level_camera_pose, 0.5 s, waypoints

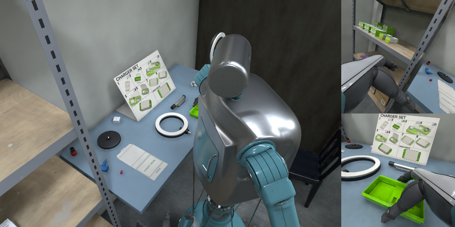R 189 1014 1176, -32 84 -44, -81 0 59, 96, tips 15 -11 124, 24 104 125, 6 104 125. L -78 911 417, -29 49 82, 94 -1 34, 96, tips 15 12 123, 21 -106 124, 4 -106 125. Base. Camera 1037, -1 67 74, 100 1 0
R547753544468584456419500559096t500500500i500500500m500500500 L480728354471549582594499534096t500500500i500500500m500500500 B500500500

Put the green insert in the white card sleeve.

R547753544468584456419500559084t500509501i500494501m500492500
